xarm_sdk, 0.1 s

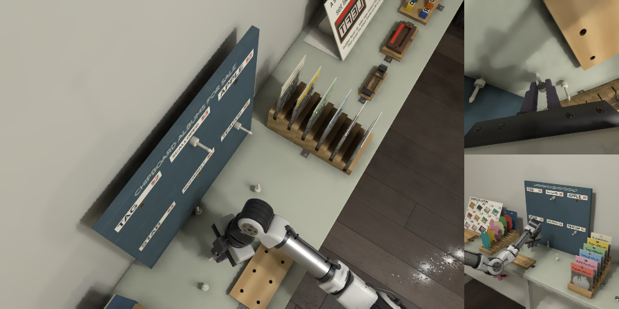R 880 49 56, 14 42 -90, -95 32 0, 17. Base. Camera 736 147 1162, 26 -27 -93, -73 -68 0
arm.set_servo_cartesian([880.4, 49.4, 55.7, 180.0, 26.1, -108.4])
arm.set_gripper_position(128)
base.move(0.0, 0.0, 0.0)

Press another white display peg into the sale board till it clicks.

arm.set_servo_cartesian([880.8, 49.7, 67.6, 179.9, 26.1, -108.4])
arm.set_gripper_position(0)
